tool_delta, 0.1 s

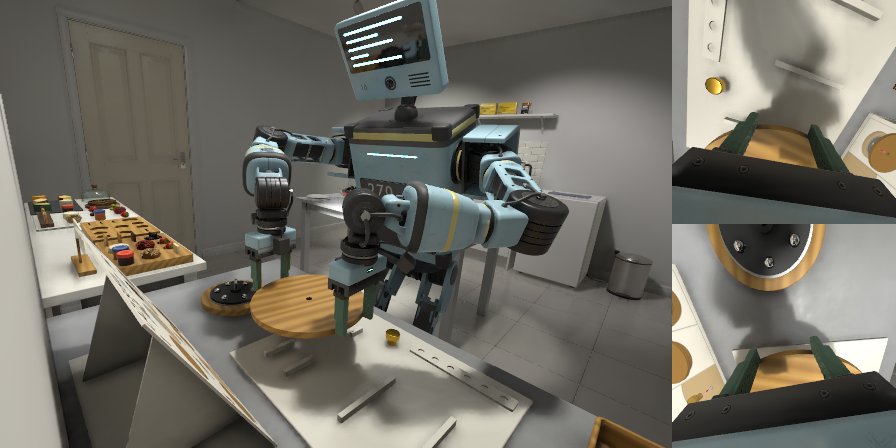R -136 321 692, 0 100 0, 64 0 77, 70. L 51 317 529, 0 100 0, -66 0 -75, 70. Base. Camera 1237, 1 25 97, 100 -5 0

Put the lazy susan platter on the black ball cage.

R488500497500497502499 L492499499500496500499 B500497499
